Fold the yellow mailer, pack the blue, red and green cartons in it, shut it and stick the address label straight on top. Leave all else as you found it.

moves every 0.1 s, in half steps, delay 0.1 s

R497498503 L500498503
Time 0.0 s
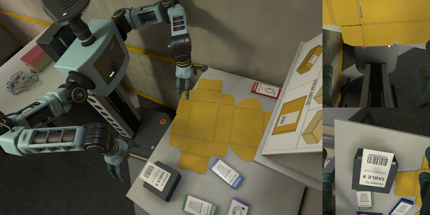C556 R430666300500600500536500593111t519434631i519566631m481566631r481434631e354602305 L493665381500600500464500407112t519566631i519434631m481434631r481566631e485621456

R498496504 L500496503
R500488503e501490499 L497488503e499490499
R500478503e503480497 L497478503e499480499
R499464501e501466499 L497466503e500466500
R497454503e501458499 L500454503e499458499
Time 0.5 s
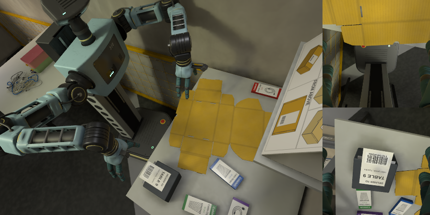C556 R430664300500600500536500593111t519434631i519566631m481566631r481434631e354600305 L493664381500600500464500407112t519566631i519434631m481434631r481566631e485620456

R497442503e500450500 L500444503e499450499
R498436504e501446501 L500436503e499444496
R498440504e503448500 L498440504e499446499
R499448501e503452497 L498448504e499450499
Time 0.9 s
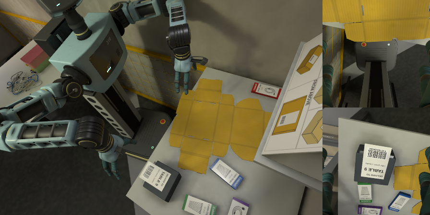C556 R430655300500600500536500593111t519434631i519566631m481566631r481434631e353592305 L493655381500600500464500407112t519566631i519434631m481434631r481566631e485611456

R499452501e503452497 L497452503e500452497
R499450501e503450497 L499450501e500452497
R498446504e501448499 L499448501e500448497
R498444504e501448499 L500446503e499448499
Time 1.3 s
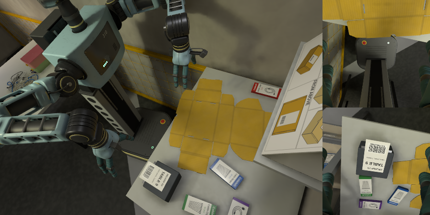C556 R430646300500600500536500593111t519434631i519566631m481566631r481434631e353583305 L493646381500600500464500407112t519566631i519434631m481434631r481566631e485602456

R498446504e501448499 L498448504e499448499
R497446503e501448499 L498446504e499450499
R499446501e501448499 L498446504e499448499
R499448501e501450499 L500448503e499450499
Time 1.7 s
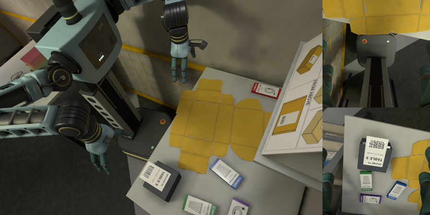C556 R430637300500600500536500593111t519434631i519566631m481566631r481434631e353574305 L493636381500600500464500407112t519566631i519434631m481434631r481566631e485593456

R498452504e503452497 L500452503e499452499
R498450504e501452499 L500452503e500452497
R498448504e501450499 L497450503e500452497
R497446503e501448499 L497446503e499448499
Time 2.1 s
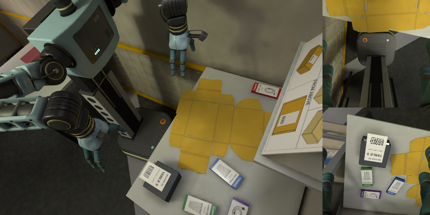C556 R430628300500600500536500593111t519434631i519566631m481566631r481434631e353566305 L494628381500600500464500407112t519566631i519434631m481434631r481566631e485584456

R497446503e501448499 L497444503e499448499
R497448503e501448499 L498446504e499448499
R498448504e503450497 L498450504e499450499
R500448503e503450497 L498448504e499450499
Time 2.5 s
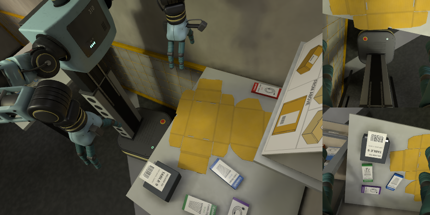C556 R430619300500600500536500593111t519434631i519566631m481566631r481434631e353556305 L493618381500600500464500407112t519566631i519434631m481434631r481566631e485575456

R500450503e503450497 L500452503e500452497
R499458501e503452497 L500458503e501454499
R497468503e503462497 L498470504e501464499
Re503478497 L497482503
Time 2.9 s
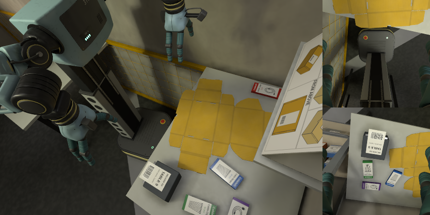C556 R430610300500600500536500593111t519434631i519566631m481566631r481434631e354548305 L494610381500600500464500407112t519566631i519434631m481434631r481566631e485567456

hold
R498496504
hold
hold
